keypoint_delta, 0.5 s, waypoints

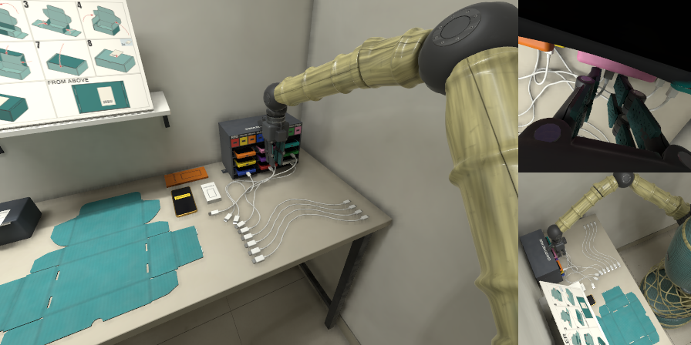R 57 441 741, 0 100 -1, 91 0 41, 21. Base. Camera 531, 0 56 83, 100 0 0

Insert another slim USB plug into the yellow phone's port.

R539474444499501503501501497 B500500500
